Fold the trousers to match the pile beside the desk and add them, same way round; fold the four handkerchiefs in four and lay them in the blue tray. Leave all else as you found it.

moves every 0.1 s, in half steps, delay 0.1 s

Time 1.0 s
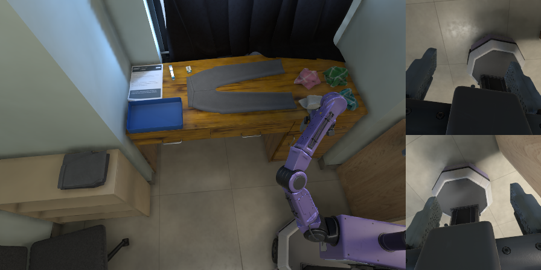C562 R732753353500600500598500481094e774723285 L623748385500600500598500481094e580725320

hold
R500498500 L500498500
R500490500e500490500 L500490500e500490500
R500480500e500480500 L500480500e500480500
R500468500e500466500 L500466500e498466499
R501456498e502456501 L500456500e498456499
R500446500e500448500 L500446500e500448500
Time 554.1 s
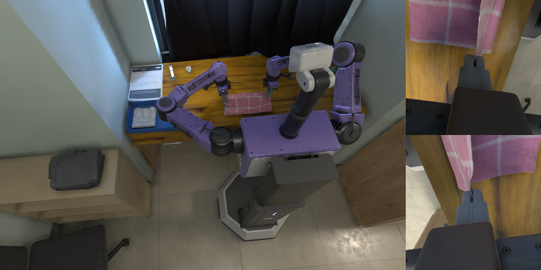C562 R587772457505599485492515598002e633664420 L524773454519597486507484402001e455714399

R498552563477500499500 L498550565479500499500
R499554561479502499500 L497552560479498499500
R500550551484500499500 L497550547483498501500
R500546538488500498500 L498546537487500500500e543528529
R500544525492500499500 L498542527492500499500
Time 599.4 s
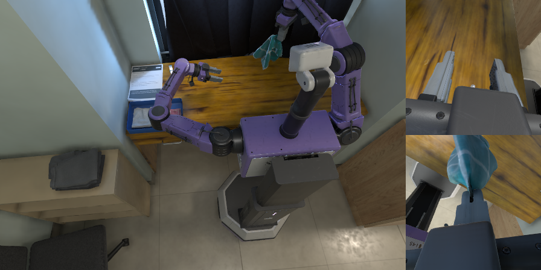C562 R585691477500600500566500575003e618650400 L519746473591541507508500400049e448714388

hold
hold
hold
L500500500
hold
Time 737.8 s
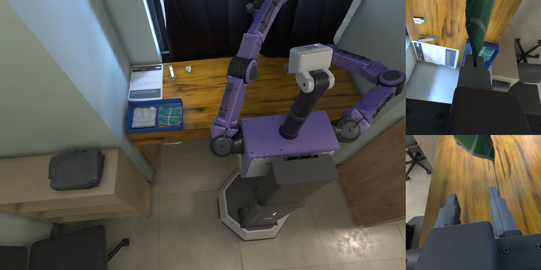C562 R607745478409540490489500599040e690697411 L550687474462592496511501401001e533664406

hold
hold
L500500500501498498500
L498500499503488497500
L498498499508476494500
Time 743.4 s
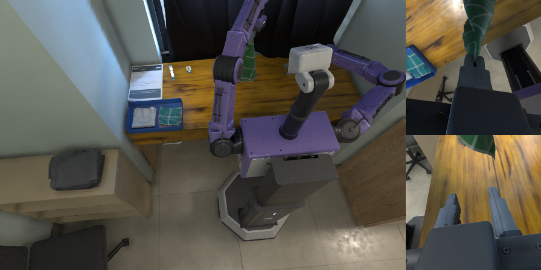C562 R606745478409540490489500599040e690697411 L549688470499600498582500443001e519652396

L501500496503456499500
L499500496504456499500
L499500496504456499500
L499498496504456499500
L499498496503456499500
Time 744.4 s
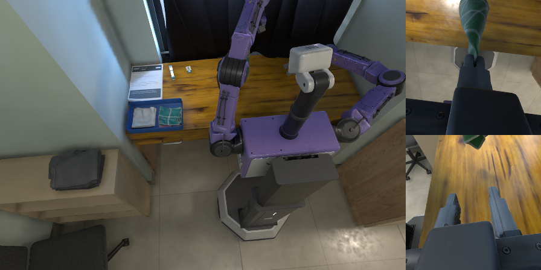C562 R606745478409540490489500599040e690697411 L549688468500600503600500505001e523649389

L499502496491462497500
L497502495489462496500
L499500496489460494500
L499500496489460494500
L499500496489460494500
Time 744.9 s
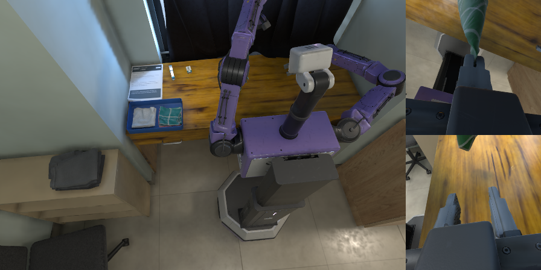C562 R606745478409540490489500599040e690697411 L549688468503600496594498533001e524649390

L499502496489462496500
L499500496489462496500
L499500496489462496500
L501500496489460494500
L499502496489460494500
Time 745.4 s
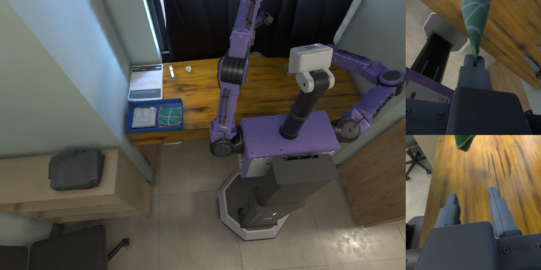C562 R607745478409540490489500599040e690697411 L549688467509599490581499559001e524651392

L499502496490462491500
L499502496489464488500
L499500496490464484500
L499500497490462484500
L499500497492462485500
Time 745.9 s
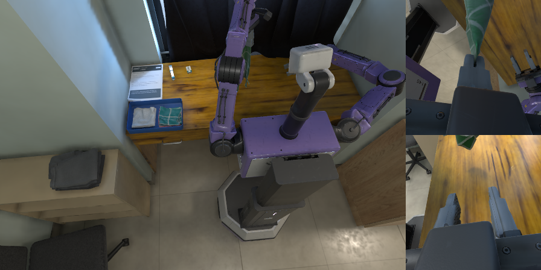C562 R607745478409540490489500599040e690697411 L549689466520597486561498579001e521651393

L501502498492462485500
L501502498493464483500
L501500498493464483500
L499500497492464485500
L499500497492462485500
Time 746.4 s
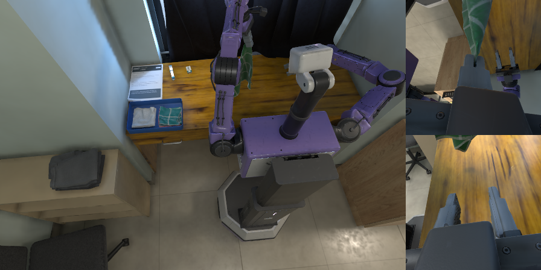C562 R607745478409540490489500599040e690697411 L550689466535593489537497593001e518648390

L499500497490462484500
L498500499492466485500
L498500499495476490500
hold
hold
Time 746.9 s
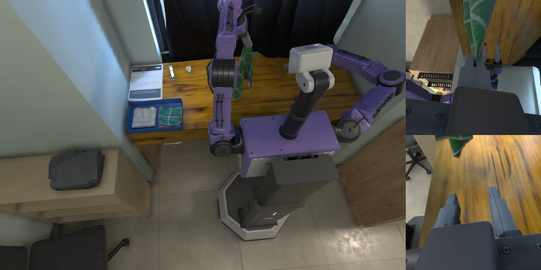C562 R606745478409540490489500599040e690697411 L549689465546588494514500599001e515646386

hold
hold
hold
hold
hold
hold
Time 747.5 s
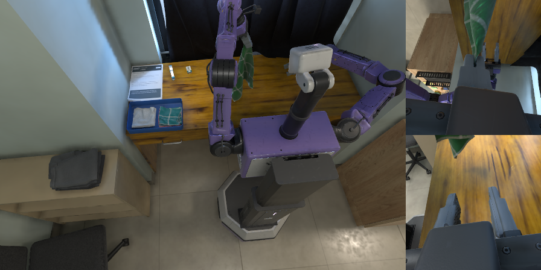C562 R606745478409540490489500599040e690697411 L549689465547588494513500599001e515646385

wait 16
R481496487499512502492
R461492472499524502500
R447488461501532504500
R444486458501534504500
R444486458503534505500
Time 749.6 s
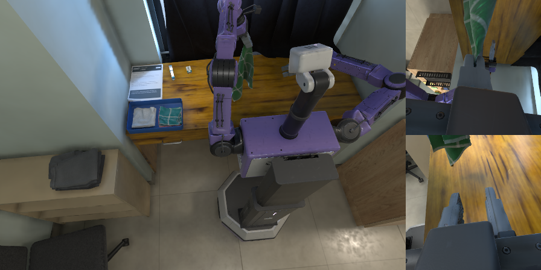C562 R600744474408539502502500600032e693697407 L549689465547588494513500599001e515646385

R444488460500534506500
R446488461500534506500
R446488461500534506494
R448490466503532505500
R448494472503530503500
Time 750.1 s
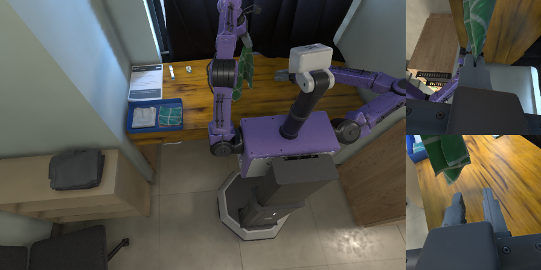C562 R588742465410535525527500596026e698697399 L549689465547588494513500599001e515646385

R451496477501528503500
R449498481501528503500
R452498480501526503500
R452498480501526503500
R452496480501526503500
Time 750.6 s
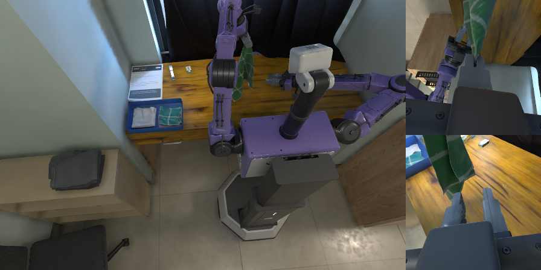C562 R578741460416533544546500589026e696695402 L549689465546588494513500599001e515646385

R454498480501526503500
R467498485501518503500
hold
hold
hold
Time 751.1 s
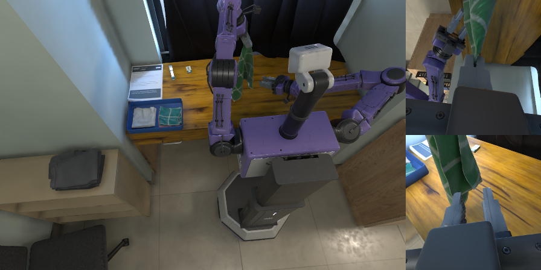C562 R570741457423531555558500582026e689692410 L549689465547588494513500599001e515646385

hold
hold
hold
hold
hold
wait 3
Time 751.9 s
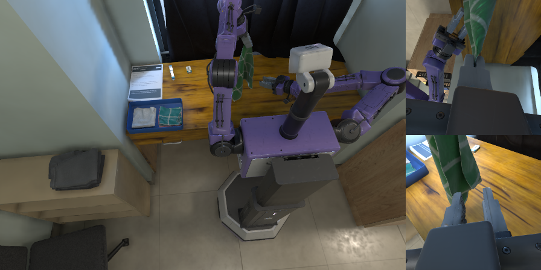C562 R571741457422531555558500582026e689692410 L549689465547588494513500599001e515646385

hold
R489504509
R476508515
R465512522
R463514523
R463514523
R465514522
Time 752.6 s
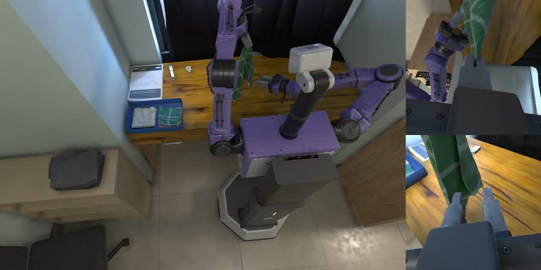C562 R566742460422531555558500582026e684692416 L549689465546588494513500599001e515646385

R465514522
R467512523
R476510515
hold
hold
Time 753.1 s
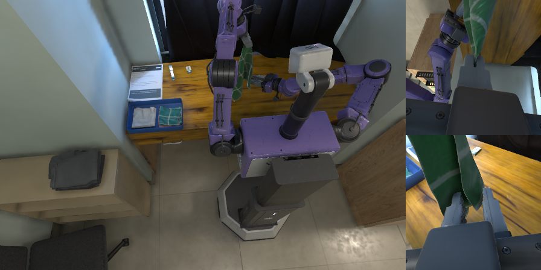C562 R558745465422531555558500582026e677693422 L549689465546588494513500599001e515646385

hold
hold
hold
hold
hold
